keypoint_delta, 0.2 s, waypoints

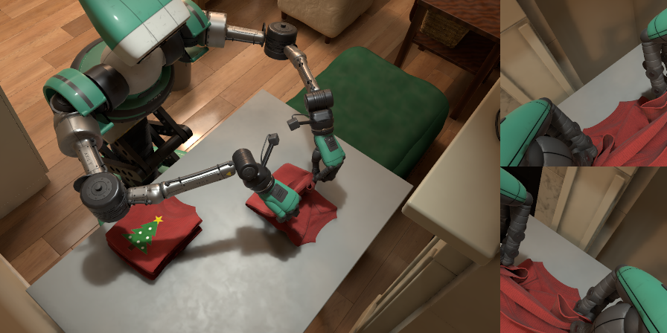R 151 1060 592, 10 98 19, 86 1 -52, 0, tips 16 39 124, 22 53 126, 4 53 124, -13 46 122, -27 49 109. L 242 1059 689, -18 98 -12, -62 -2 79, 0, tips 14 -46 123, 22 -50 125, 2 -52 126, -12 -47 122, -27 -49 109. Base. Camera 1952, 4 83 56, 100 -5 0

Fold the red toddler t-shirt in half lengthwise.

R507510493497499503497499503t503535481i496477489m500492496l500501500 L508509493497499503497499502t506469482i497521489m502512494r500500500l500500500 B500500500
